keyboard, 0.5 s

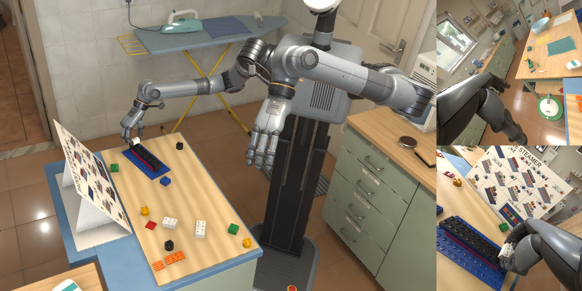R -296 1099 1420, 3 100 -3, -71 0 -70, 25, tips 17 25 123, 25 67 124, 6 66 124, -14 43 56. L 140 653 826, 0 100 0, 35 0 94, 96, tips 17 13 122, 29 -106 123, 6 -107 125, -18 -107 121. Camera 1191, 3 62 79, 100 -5 0

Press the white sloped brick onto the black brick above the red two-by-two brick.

R> a5 f7 w7 e1 x15
